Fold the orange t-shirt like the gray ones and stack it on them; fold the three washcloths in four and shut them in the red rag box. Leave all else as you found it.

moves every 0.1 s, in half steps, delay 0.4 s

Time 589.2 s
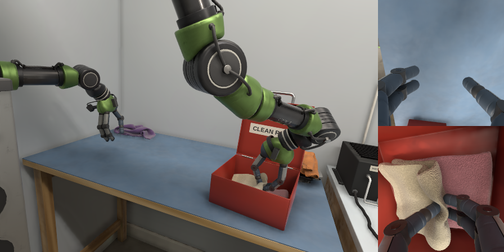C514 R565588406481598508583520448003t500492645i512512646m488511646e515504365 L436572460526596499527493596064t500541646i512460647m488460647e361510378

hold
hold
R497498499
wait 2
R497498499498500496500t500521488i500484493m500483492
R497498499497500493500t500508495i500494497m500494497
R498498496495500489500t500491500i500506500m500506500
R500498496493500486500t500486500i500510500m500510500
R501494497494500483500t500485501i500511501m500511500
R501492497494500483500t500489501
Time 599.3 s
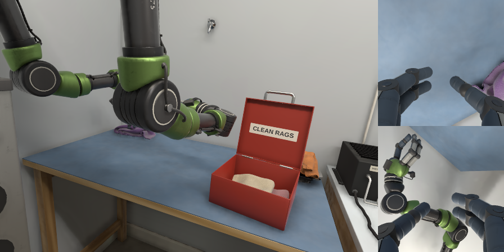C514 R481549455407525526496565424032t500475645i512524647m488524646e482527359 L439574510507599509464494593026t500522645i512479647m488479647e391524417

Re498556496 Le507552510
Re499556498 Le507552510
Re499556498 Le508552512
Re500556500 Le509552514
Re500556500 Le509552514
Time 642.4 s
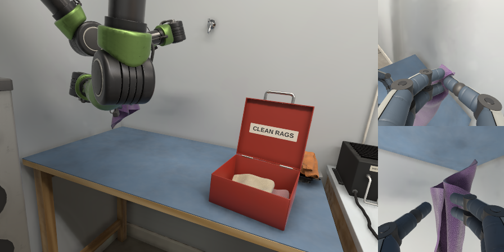C514 R439546482503543590402519494028t500477646i512522647m488522647e470512362 L434497505416553491471469590000t500512645i512497646m488499646e423490438

R493504523
R494504525503500496500
R497504526503500496500
R498502528503502496500
R498504528503502496500
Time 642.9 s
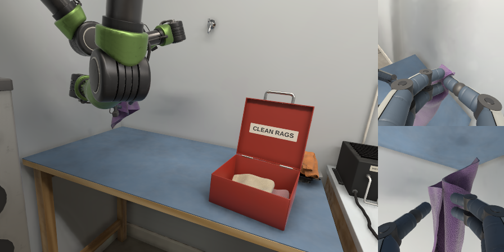C514 R437547487505542591402521495028t500477646i512522647m488522647e467511366 L434497505416553491471469590000t500512645i512497646m488499646e423490438

R500504527503502496500
R501504529
R504504527503500496500
R506502526
R509502522
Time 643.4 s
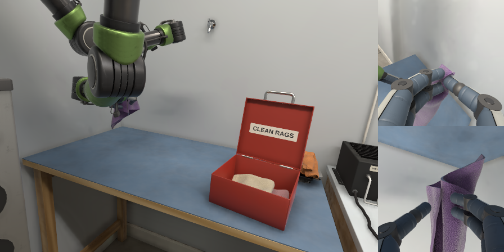C514 R437548492506540591403524496028t500477646i512522647m488522647e463510372 L434497505416553491471469590000t500512645i512497646m488499646e423490438

R509502522
R510502520
R511502517
R511502514
R510502511
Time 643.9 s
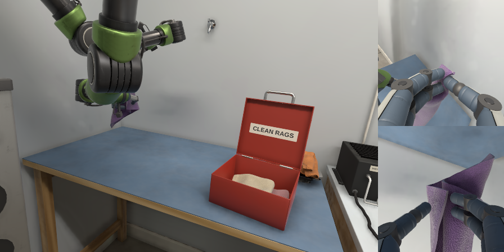C514 R438549498507539592403525497028t500477646i512522647m488522647e462509376 L434497505416553491471469590000t500512645i512497646m488499646e423490438

R508500507
hold
hold
hold
hold
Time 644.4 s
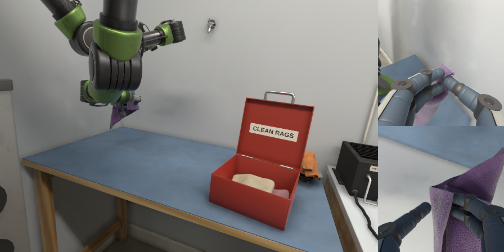C514 R440550502507539592403525497028t500477646i512522647m488522647e461508378 L434497505416553491471469590000t500512645i512497646m488499646e423490437

hold
hold
R500498496
hold
hold
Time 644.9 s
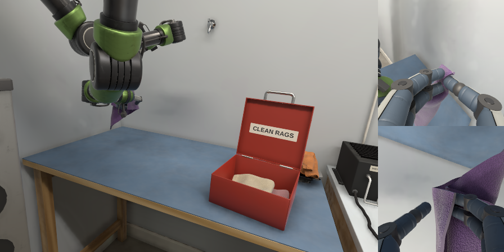C514 R440550502507539592403525497028t500477646i512522647m488522647e461508379 L434497505416553491471469590000t500512645i512497646m488499646e423490437

hold
hold
hold
hold
hold
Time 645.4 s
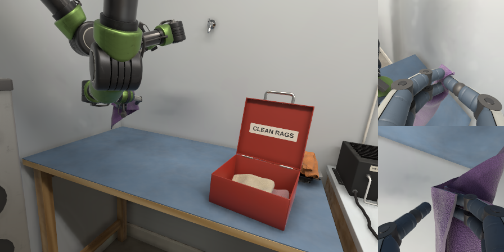C514 R441550502507539592403525497028t500477646i512522647m488522647e461508378 L434497505416553491471469590000t500512645i512497646m488499646e423490437

hold
hold
hold
hold
R504498498
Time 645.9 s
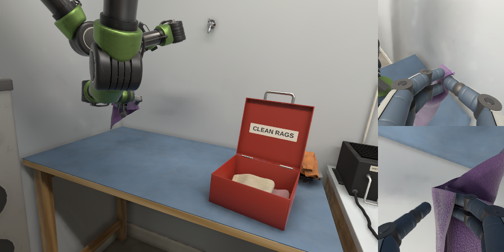C514 R441550502507539592403525497028t500477646i512522647m488522647e461508378 L434497505416553491471469590000t500512645i512497646m488499646e423490437

R507498497
R513500494
R516500492
R518500491
R520498490
R520498490
R519498493
